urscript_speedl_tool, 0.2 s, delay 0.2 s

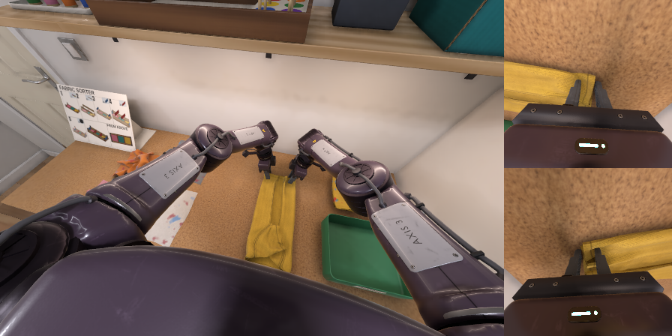R 190 697 440, -24 97 -4, -21 -9 -97, 25. L 82 697 465, 19 97 -16, 23 11 97, 26. Base. Camera 713, 0 81 59, 100 0 0

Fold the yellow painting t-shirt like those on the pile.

speedl(in_tool([-0.002, 0.016, 0.002, 0.00, 0.00, 0.00]), a=5) # right
rq_move(226) # right
speedl(in_tool([0.000, -0.013, 0.001, 0.00, 0.00, 0.00]), a=5) # left
rq_move(227) # left
set_base([0.000, 0.000, 0.00])
